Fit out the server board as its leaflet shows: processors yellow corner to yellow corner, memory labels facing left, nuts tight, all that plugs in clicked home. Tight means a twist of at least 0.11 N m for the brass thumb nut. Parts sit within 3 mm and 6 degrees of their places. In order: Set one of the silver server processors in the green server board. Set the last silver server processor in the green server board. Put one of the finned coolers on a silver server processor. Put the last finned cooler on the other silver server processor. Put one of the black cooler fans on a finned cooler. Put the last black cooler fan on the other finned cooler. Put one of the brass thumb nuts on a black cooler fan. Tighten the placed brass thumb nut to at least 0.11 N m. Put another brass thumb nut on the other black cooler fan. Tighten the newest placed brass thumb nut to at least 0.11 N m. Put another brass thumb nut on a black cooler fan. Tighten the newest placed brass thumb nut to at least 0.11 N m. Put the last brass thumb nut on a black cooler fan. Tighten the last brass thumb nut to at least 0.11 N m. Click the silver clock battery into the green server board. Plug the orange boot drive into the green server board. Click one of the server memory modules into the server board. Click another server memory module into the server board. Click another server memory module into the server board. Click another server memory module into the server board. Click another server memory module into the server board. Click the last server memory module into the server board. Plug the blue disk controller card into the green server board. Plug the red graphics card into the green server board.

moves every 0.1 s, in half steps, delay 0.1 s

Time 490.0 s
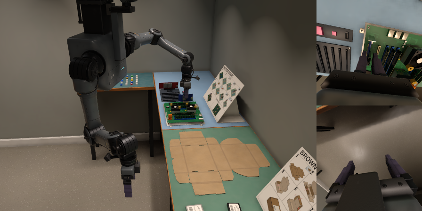C527 R466702465500600500496500400094e417679534 L547707702500600499507499400019e488600725

L486442539
L473464569500500500503
L464484586
L463496591500500500504
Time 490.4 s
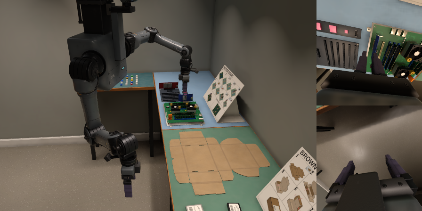C527 R466702465500600500496500400094e417679534 L544696710500600499507499400019e480597730

L464502593e454498513
L465504595e459502510
L463504596e464502510
L462504594502500499503
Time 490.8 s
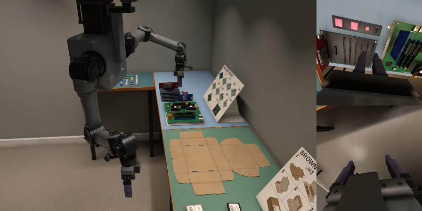C527 R466702465500600500496500400094e417679534 L536696730500600499507499400023e469596733

L464504593
L465502595
L464502593
L464504593
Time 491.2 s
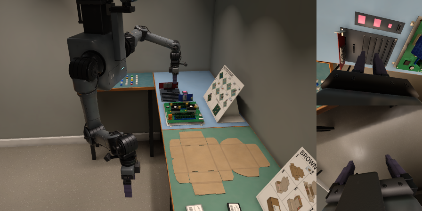C527 R466702465500600500496500400094e417679534 L527696751500600500507500400026e463595734

L465510590
L469516581500500500503
L480526553
L491532524
